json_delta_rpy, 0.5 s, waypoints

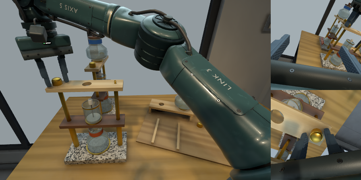R 530 -6 304, 0 0 -100, -23 97 0, 36. L 399 275 269, 84 -54 -7, -52 -84 16, 110. Base. Head -28 29. Camera 110 -43 463, 78 -41 -48, -47 -88 0

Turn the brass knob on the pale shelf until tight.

{"right": {"position": {"x": 0.0, "y": 0.2, "z": -0.1}, "rotation": {"roll": 0.0, "pitch": 0.0, "yaw": 0.1}, "grip": 0.18}, "head": {"pan": 0.1, "tilt": 0.0}}
